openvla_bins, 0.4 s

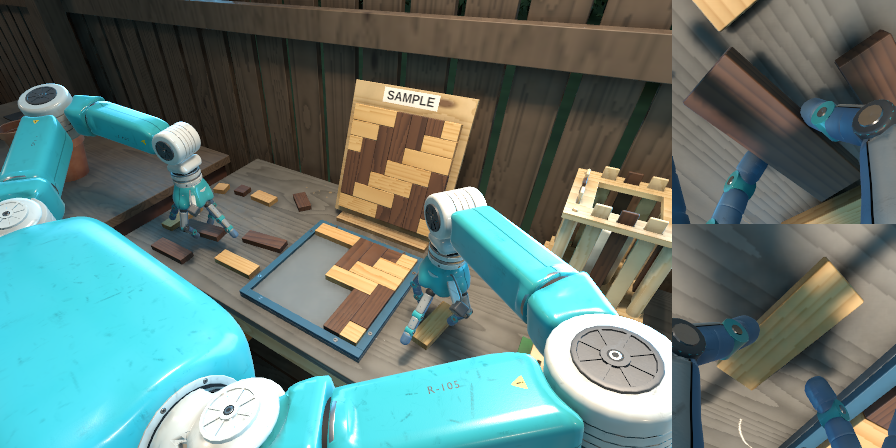R 181 154 683, 4 79 61, -71 -40 58, 43, tips 0 -28 123, 96 0 108, 0 28 123, -96 0 108. L -311 9 893, 3 79 61, -41 56 -72, 32, tips 0 22 124, 92 0 112, 0 -23 124, -89 0 114. Base. Camera 588, -4 -80 -60

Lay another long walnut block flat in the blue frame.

128 128 128 128 128 128 86 128 128 128 128 128 128 128 128 128 128 128 128 177 129 114 126 81 92 35 128 128 128 128 128 128 128 128 128 128 128 128 128 128 128
